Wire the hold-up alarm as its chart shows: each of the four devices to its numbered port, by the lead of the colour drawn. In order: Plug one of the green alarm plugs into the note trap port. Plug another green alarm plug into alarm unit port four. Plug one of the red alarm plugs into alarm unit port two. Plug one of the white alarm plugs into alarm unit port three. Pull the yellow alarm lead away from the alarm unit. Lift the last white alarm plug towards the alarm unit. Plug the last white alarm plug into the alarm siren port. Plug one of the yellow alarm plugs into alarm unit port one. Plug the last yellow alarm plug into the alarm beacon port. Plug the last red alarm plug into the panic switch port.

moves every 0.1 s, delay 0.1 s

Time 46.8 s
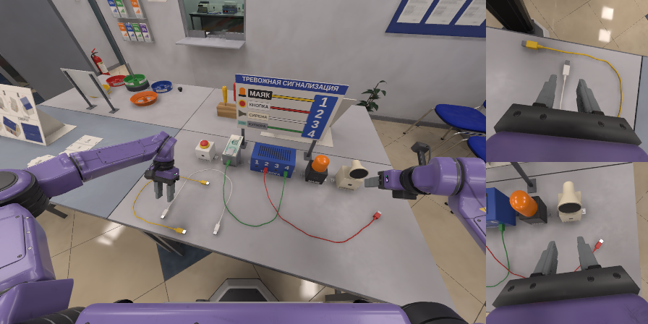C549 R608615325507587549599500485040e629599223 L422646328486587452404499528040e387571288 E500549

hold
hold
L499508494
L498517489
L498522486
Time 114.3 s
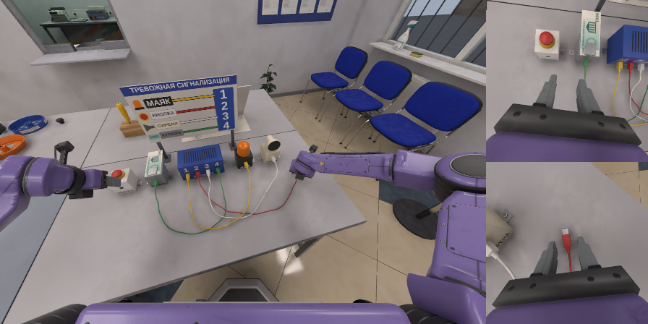C549 R567657368520587546592500461039e605564292 L390615326492586550599500515040e367582220 E500549

hold
hold
R500500500500500500460
hold
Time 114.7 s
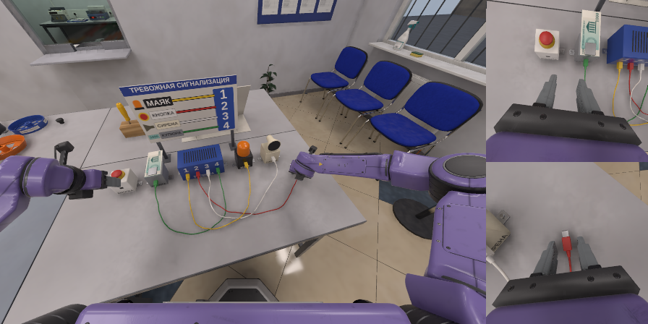C549 R567659369520587546592500461039e604565293 L390615325492586550599500515040e367582220 E500549

hold
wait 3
R500493500
R499484498
R495469492500503500500
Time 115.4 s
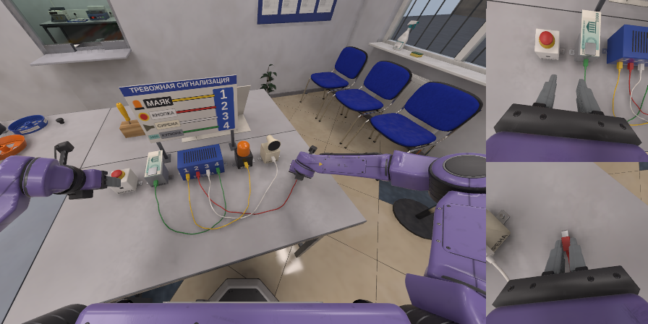C549 R567659369520587546592500461014e604565293 L390615325492586550599500515040e367582220 E500549

R489458482500507500500
R481455472500512500500
R476458463500515500500
R472465458499518500500
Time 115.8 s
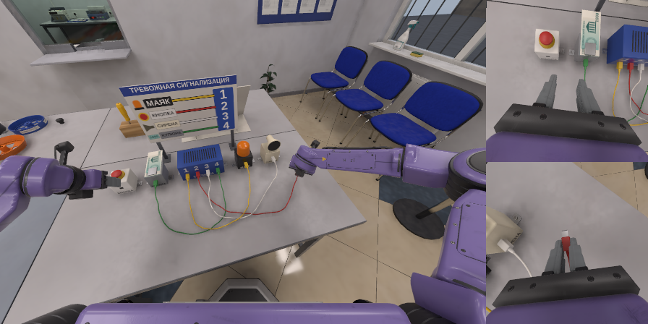C549 R564646364522586545589500455014e605558290 L390615325492586550599500515040e366582220 E500549

R470469455499518500500
R471474457499516499500
R474477461499513499500
R480483471
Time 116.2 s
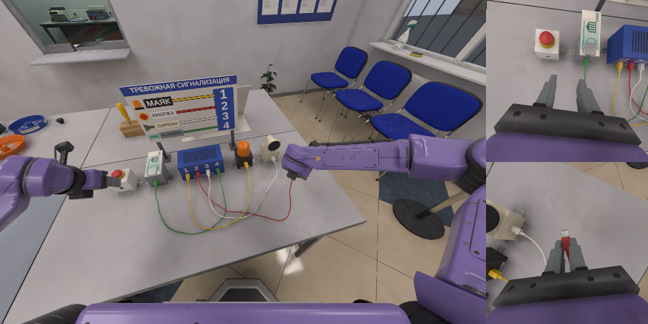C549 R554635350531587540579501438014e602550289 L390615325492586550599500515040e367582220 E500549

R487489480
R493495489
R497498495500501500500
hold
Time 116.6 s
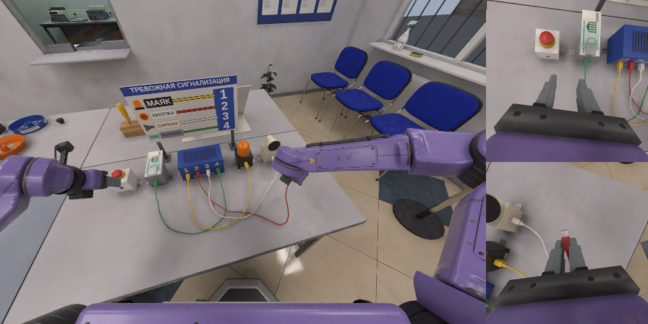C549 R548630342534587537574500433014e598546290 L390615325492586550599500515040e367582220 E500549

hold
hold
B500500502
B500500508
